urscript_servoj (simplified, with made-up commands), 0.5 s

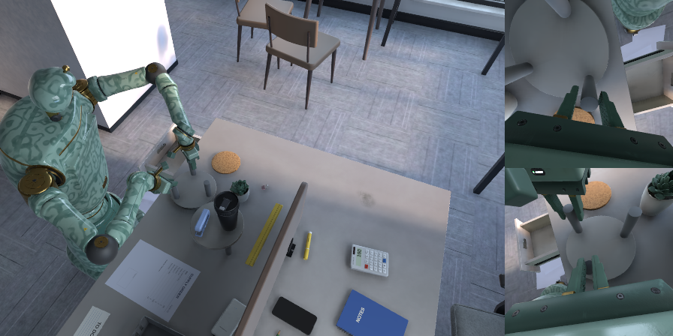R joints 93 43 -97 128 -146 59 26, 471 -41 865, 38 54 -75, 81 -58 0, 12. L joints 114 20 -116 91 -103 80 -103, 531 87 833, 0 1 -100, -54 84 0, 37. Torso joints 226. Base. Camera 806 -911 2053, 0 62 -78, 100 -1 -1
right: servoj([1.6317, 0.7583, -1.6870, 2.2365, -2.5418, 1.0276, 0.4591])
right: rq_move(226)
left: servoj([1.9823, 0.3433, -2.0281, 1.5934, -1.7981, 1.3977, -1.7916])
left: rq_move(170)
set_torso([0.226])
set_base([0.000, 0.000, 0.0000])

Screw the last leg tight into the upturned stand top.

right: servoj([1.6240, 0.7506, -1.6948, 2.2227, -2.5405, 1.0269, 0.4568])
left: servoj([1.9372, 0.3631, -1.9652, 1.5897, -1.8632, 1.4588, -0.7132])
set_base([0.000, 0.000, 0.0001])
